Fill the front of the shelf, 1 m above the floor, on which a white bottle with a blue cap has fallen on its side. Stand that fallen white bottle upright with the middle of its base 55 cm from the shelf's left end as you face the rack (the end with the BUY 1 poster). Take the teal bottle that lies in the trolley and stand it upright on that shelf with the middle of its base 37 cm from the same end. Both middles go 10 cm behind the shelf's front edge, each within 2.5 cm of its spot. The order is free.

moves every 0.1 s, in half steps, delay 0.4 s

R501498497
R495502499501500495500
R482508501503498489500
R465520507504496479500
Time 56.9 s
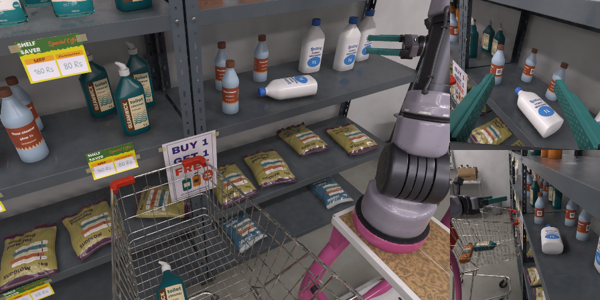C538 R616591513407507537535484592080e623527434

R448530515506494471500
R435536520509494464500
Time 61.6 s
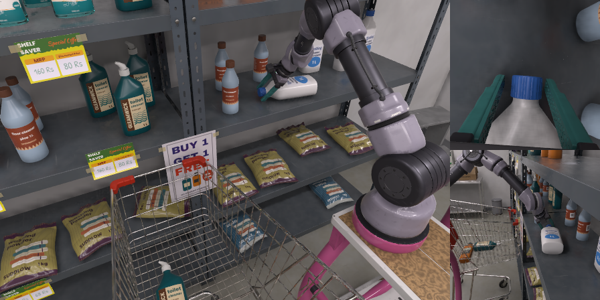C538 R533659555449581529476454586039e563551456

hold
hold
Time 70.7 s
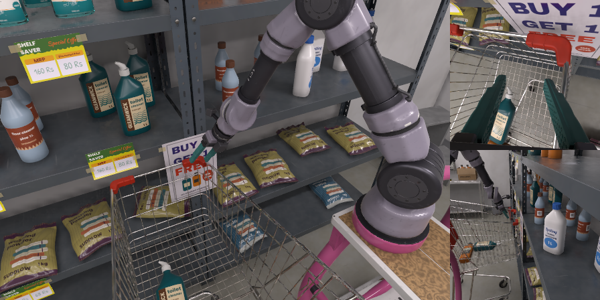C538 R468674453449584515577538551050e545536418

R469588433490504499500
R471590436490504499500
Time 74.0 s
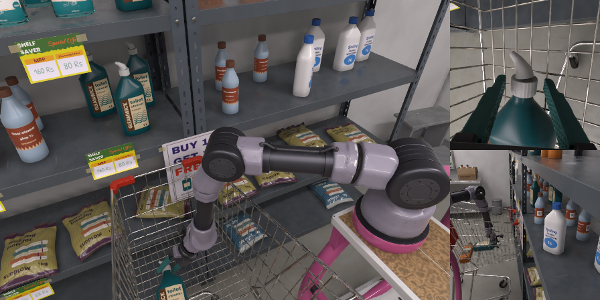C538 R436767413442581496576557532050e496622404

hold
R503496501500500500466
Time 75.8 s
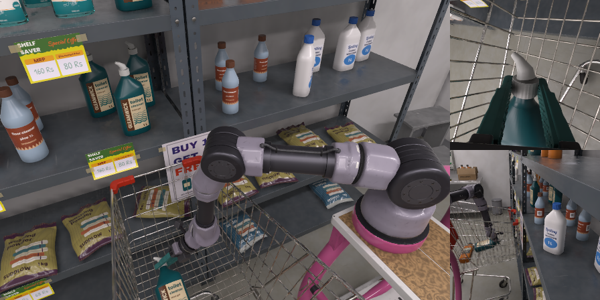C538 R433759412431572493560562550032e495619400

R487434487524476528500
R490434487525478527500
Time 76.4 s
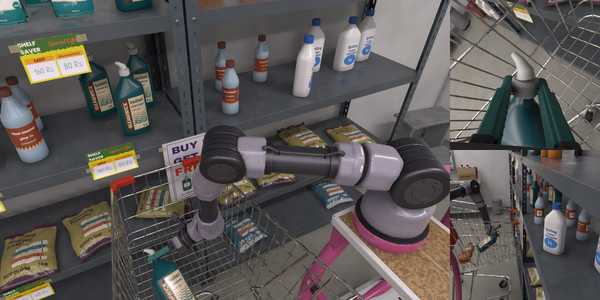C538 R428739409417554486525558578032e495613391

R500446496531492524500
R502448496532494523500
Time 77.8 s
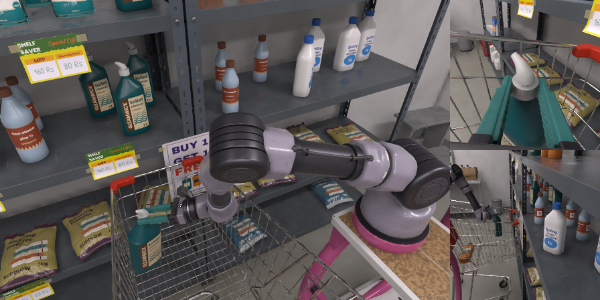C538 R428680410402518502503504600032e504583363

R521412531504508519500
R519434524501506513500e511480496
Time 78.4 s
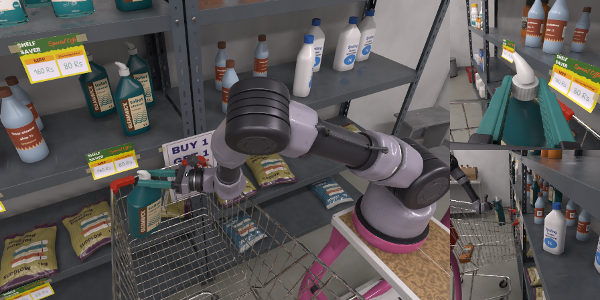C538 R433652418400501510510499600032e510570363

hold
hold
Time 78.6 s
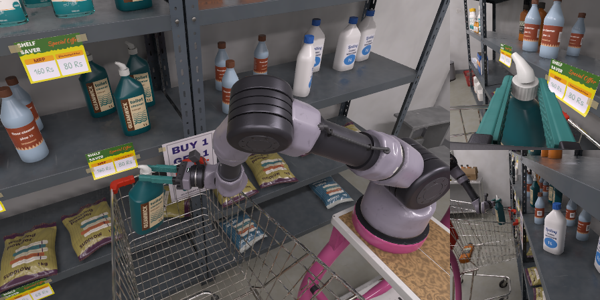C538 R434650420401500511511500599032e511568362

R502492499500500504500
R504490502
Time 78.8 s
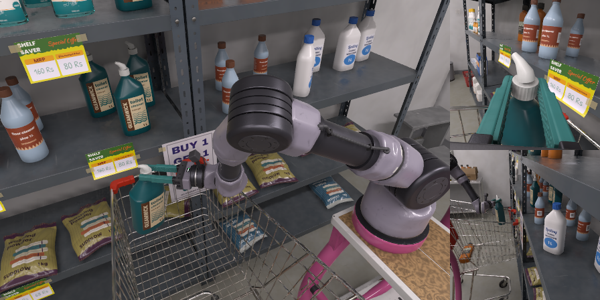C538 R434650420401499511511500599032e511568362

R515480514500504500500
R529466529500508496500
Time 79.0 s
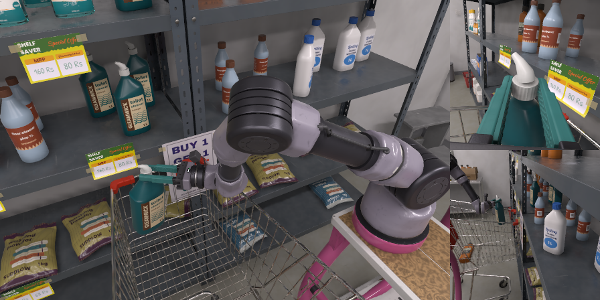C538 R434650420401499511511500599032e511569362

R544448546499512491500
R554436559498514489500
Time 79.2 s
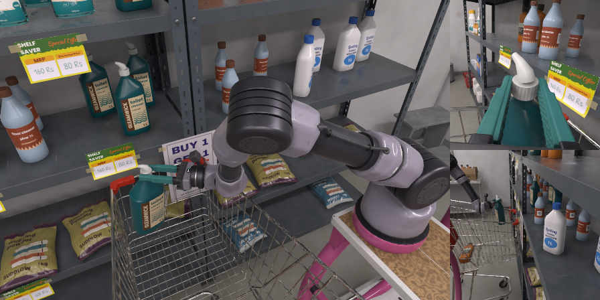C538 R434650420401498511511500599032e511569362

R565428568498516489500
R567426572499518494500
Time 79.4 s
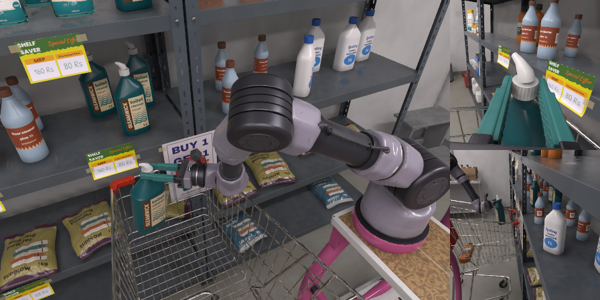C538 R435648421401500513513500599032e511568362

R569426573500518496500
R568426571499518498500
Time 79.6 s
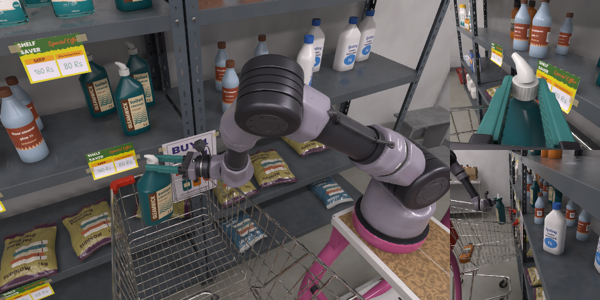C538 R440644427402504517517500599032e515561365

R571428571500518500500e567440525
R574430572501516502500e564446525
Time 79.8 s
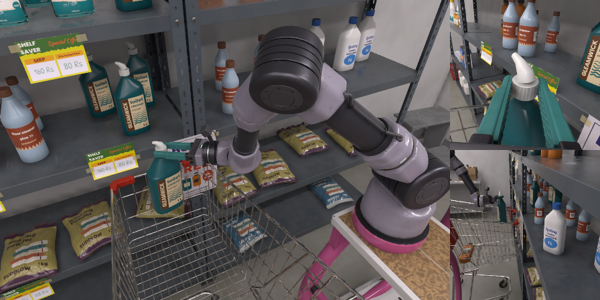C538 R446637434403509523523500597032e521552368

R577436573501516502500
R579440574501516502500
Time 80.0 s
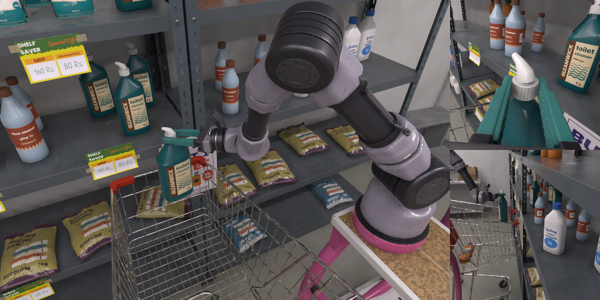C538 R453630441405511529529500596032e528544372

R581446572501514502500
R582450574501512502500
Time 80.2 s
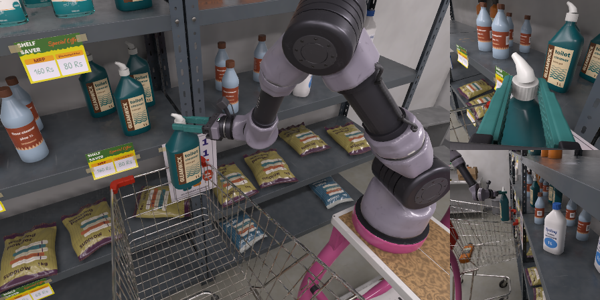C538 R462622451407511536536500593032e539535376

R583454576499514503500
R584458578501514502500
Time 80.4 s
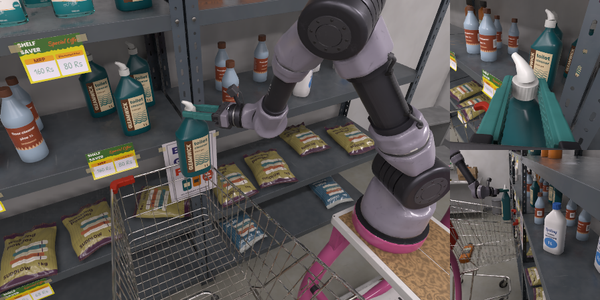C538 R470617458410511541541500591032e545530379

R584460578501514502500
R586464581501512502500
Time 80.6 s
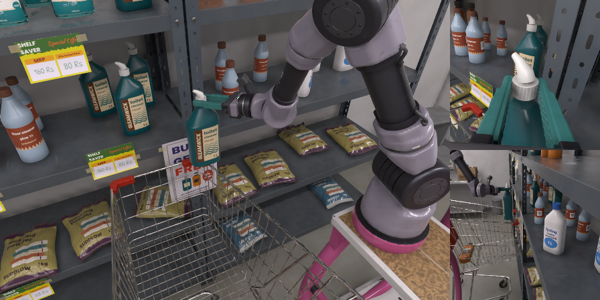C538 R476613464411511544544500590032e549528381

R584466580501512502500
R585468582501514502500
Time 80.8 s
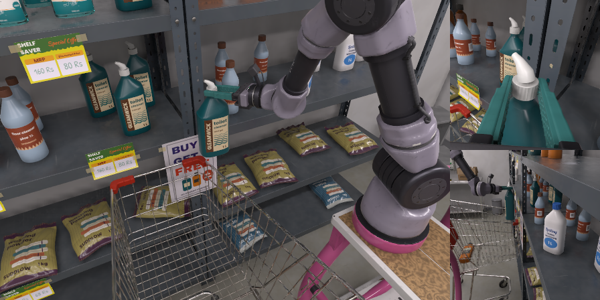C538 R487609474414511549550500587032e557523386

R583470583501514502500
R583474583501514502500
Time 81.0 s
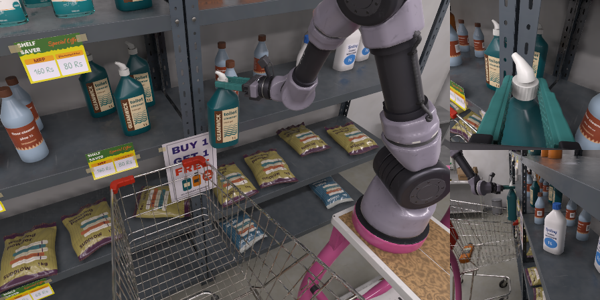C538 R493606480416511552553500585032e559522388

R580478587503514501500
R577484589503514501500
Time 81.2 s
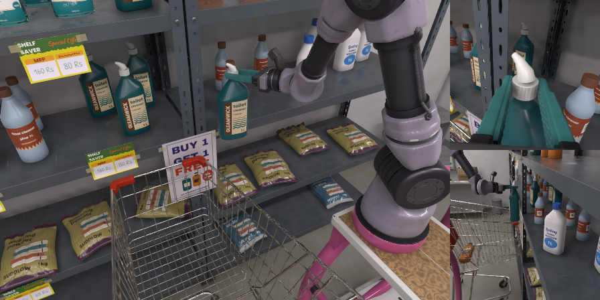C538 R501604489418511556556500583032e563521392

R574488595500514500500
R567494600500514500500
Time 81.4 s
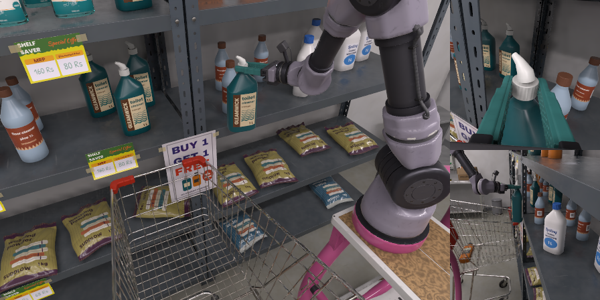C538 R510601497420511560560500580032e565521395

R559498602501514502500
R554500605504516502500
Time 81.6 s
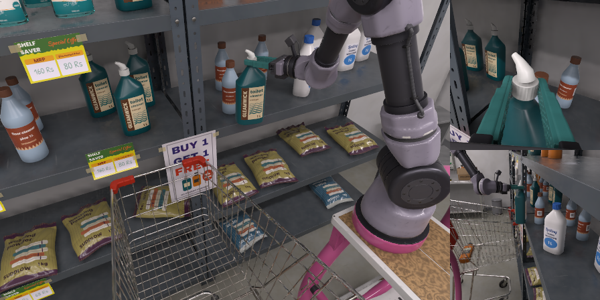C538 R520600509424511564565499576032e563522401

R550504606504516502500
R543506602503516501500
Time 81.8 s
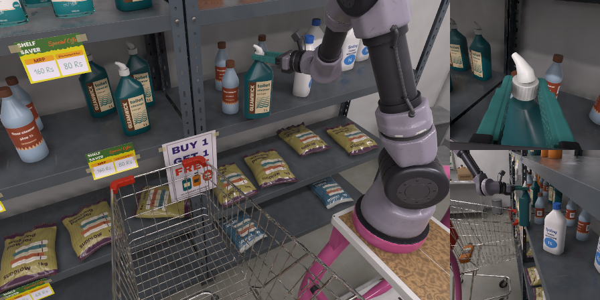C538 R525600517427512567567500574032e562523404

R536510590501516502500
R529510571501514502500
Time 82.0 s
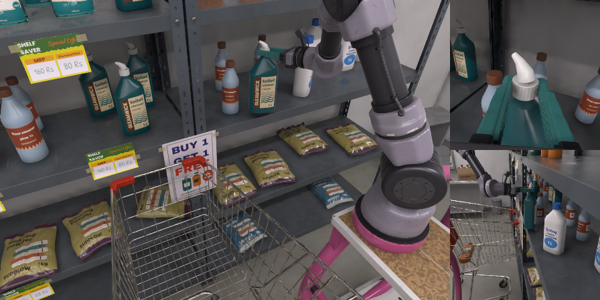C538 R530600528430512570571500571032e557527411

R519512542501512502500
R510510520501512502500
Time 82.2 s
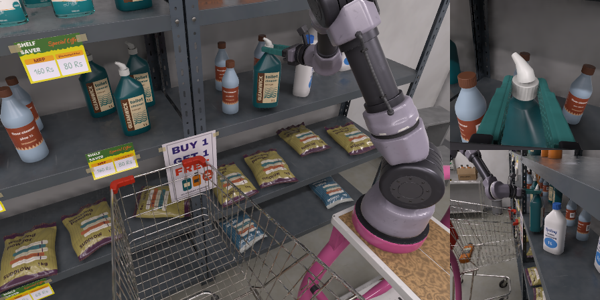C538 R535602539434511574574499567032e553532418

R504504502e481512500
hold
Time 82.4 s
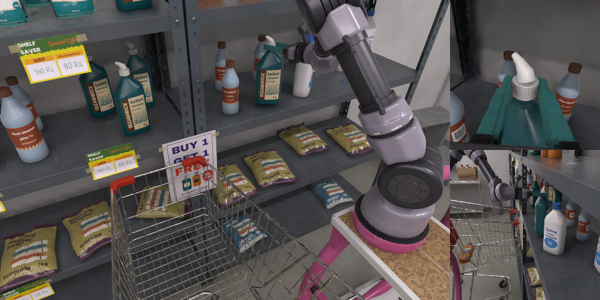C538 R538603548438511577578499563032e550537425

hold
hold
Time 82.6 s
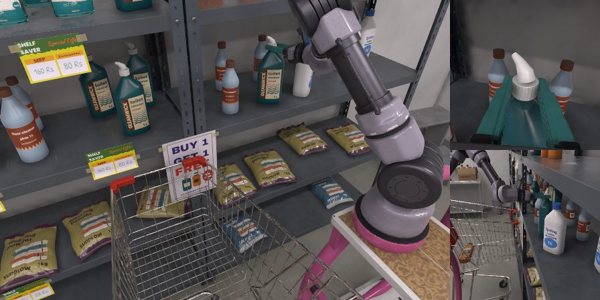C538 R540605552441511580580499560032e547540429

R502498499499500498530
hold
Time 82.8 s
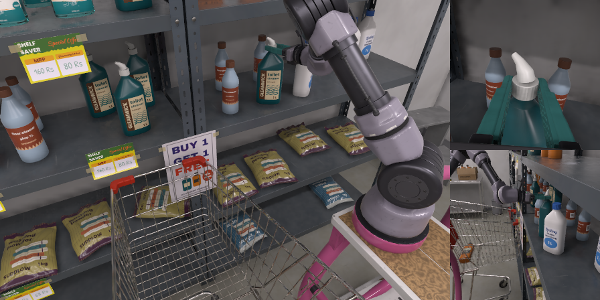C538 R540606552443511581582500558032e545541429

hold
hold
hold
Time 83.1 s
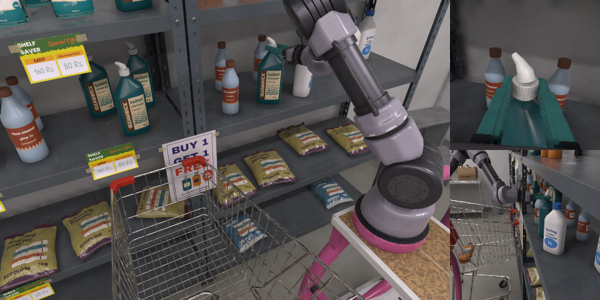C538 R540606552443511581582500558032e545541429

hold
hold
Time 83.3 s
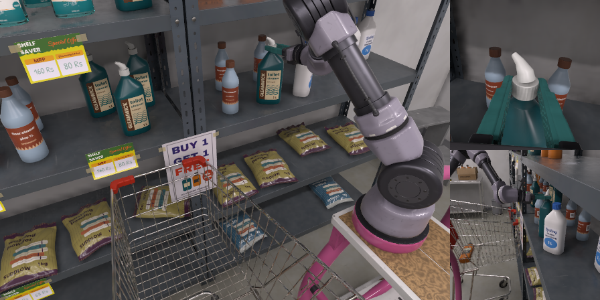C538 R540606552443511581582499558032e545541429

hold
hold
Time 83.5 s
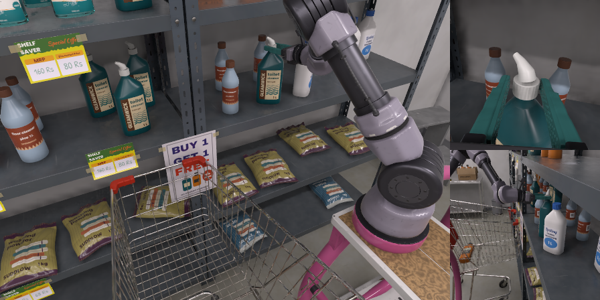C538 R540606552443511581582499558055e545541429

hold
hold
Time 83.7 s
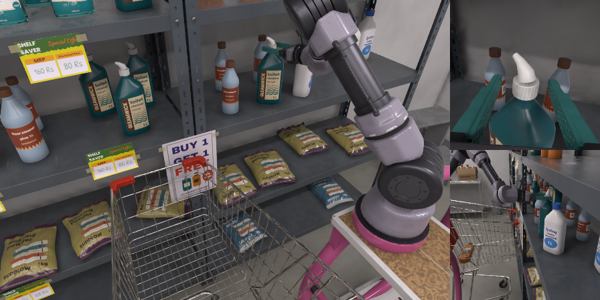C538 R540606552443511581582499558062e545541429

R503498498
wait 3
R521498476
R537498449
R556496426
R562496416
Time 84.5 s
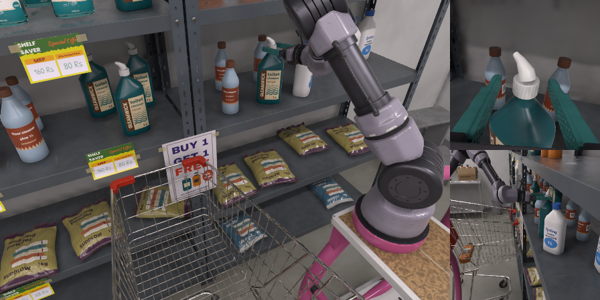C538 R540606552443511581582499558062e545541429

R564498417
R557498424
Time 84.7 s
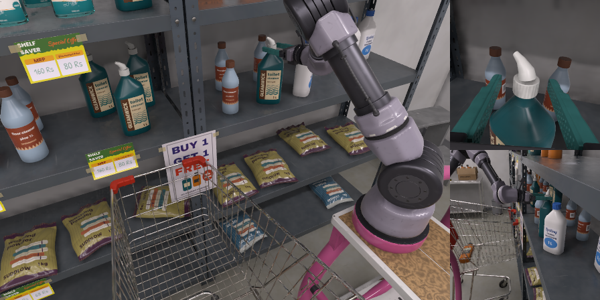C538 R541606551443512581582499558062e546541428

R544498441
R531498458
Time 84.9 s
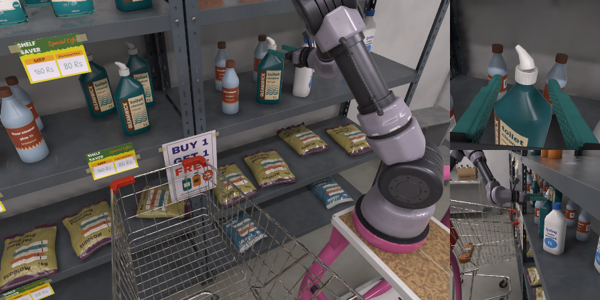C538 R546606544443511581582499558062e549537425

R517498478
hold
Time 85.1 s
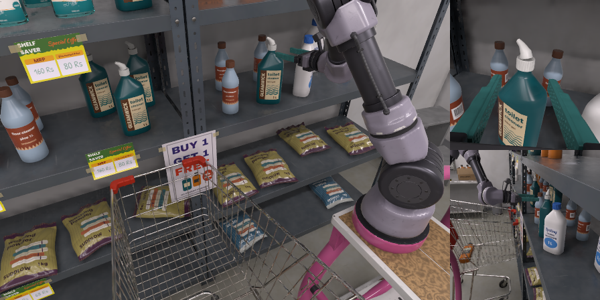C538 R552606535443511581582499558062e554532422

hold
hold
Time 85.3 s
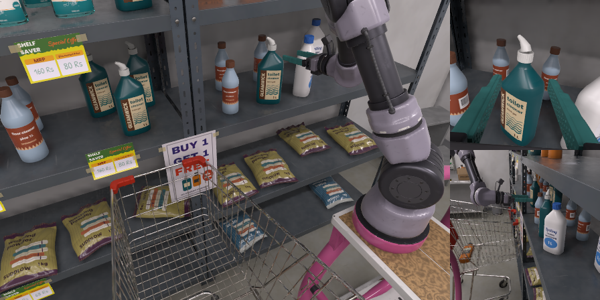C538 R557606528443511581582499558062e558529419

hold
hold
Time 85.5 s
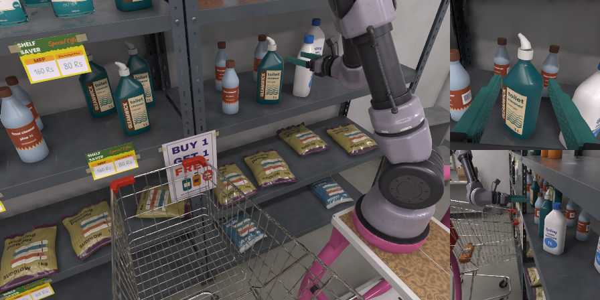C538 R559606526443511581582499558062e560528418

hold
hold
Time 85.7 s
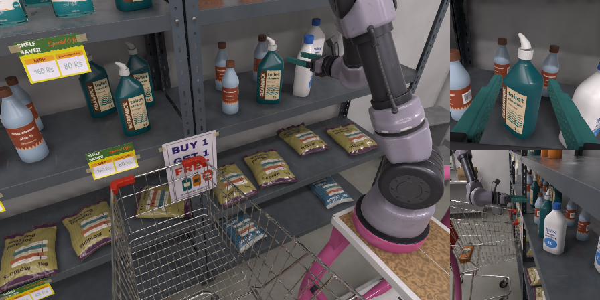C538 R559606526443511581582499558062e561528418

hold
hold
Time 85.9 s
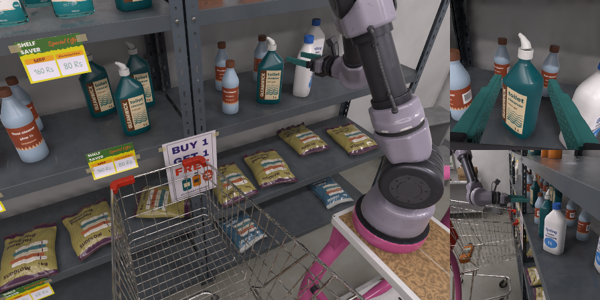C538 R559606526443511581582499558062e561528418

hold
hold
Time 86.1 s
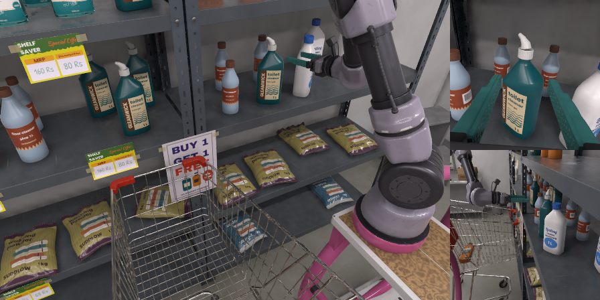C538 R559606526443511581582499558062e561528418

hold
hold
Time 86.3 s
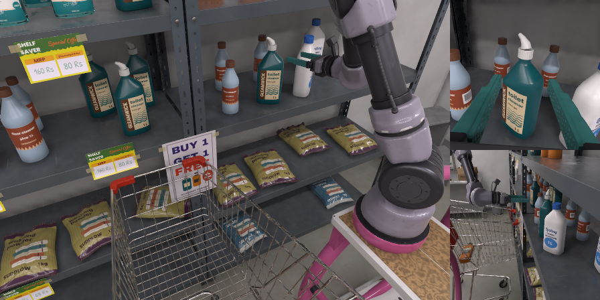C538 R559606526443511581582499558062e561528418

done
